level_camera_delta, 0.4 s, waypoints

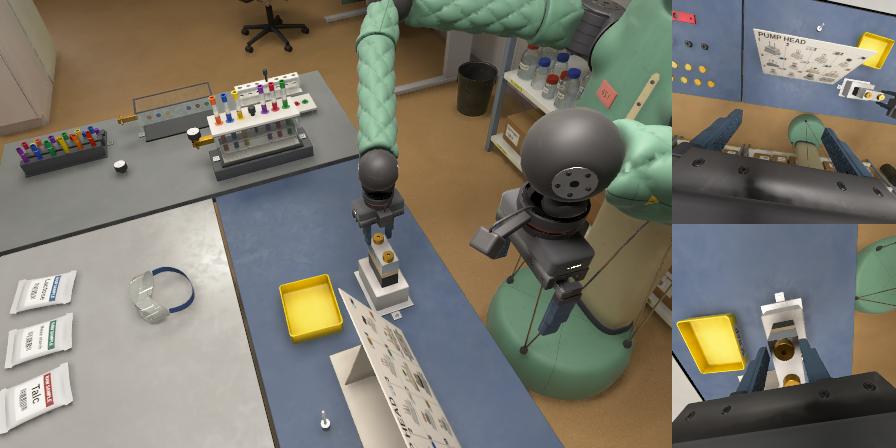R 45 882 783, 0 100 0, 93 0 36, 42. L 201 511 361, 0 100 0, -26 0 97, 110. Camera 1863, -5 73 68, 100 6 0

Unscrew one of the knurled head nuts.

R500501500 L500500501500500500500
